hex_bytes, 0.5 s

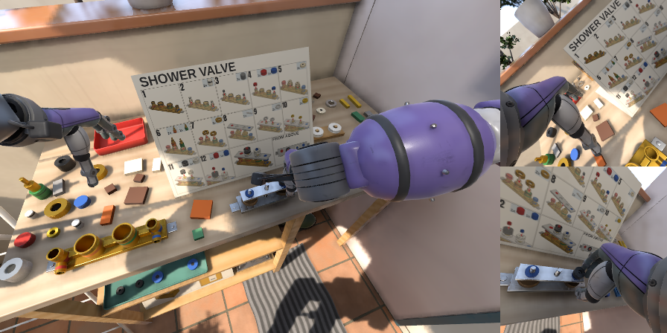R 93 419 276, 0 100 1, 14 -1 99, 34, tips 13 26 124, 22 79 126, 6 70 125, -10 40 66. L -285 310 272, 0 100 0, 0 0 -100, 96, tips 15 12 123, 21 -106 124, 4 -106 125, -13 -107 122. Base. Head 0 52. Camera 488, 0 78 62, 100 0 0

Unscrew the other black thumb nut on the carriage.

8CD8E47EE800800800B1A80C7F98018017F47FD8007D97F18008008008008008008008008000008008008008008008008008008008008008007FD809804800800
